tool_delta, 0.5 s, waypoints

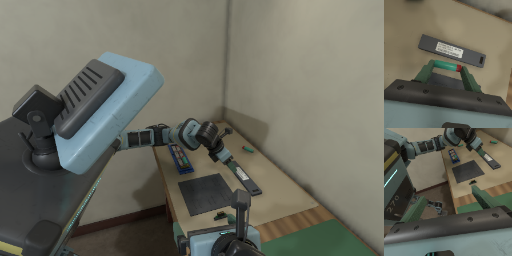R 19 376 303, -26 49 83, 96 10 24, 110. L 149 545 736, 49 85 20, 39 0 -92, 64. Base. Camera 623, -1 44 90, 100 2 0

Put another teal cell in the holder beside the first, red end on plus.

R500500500500500500500 L390343436496480507491 B500500500
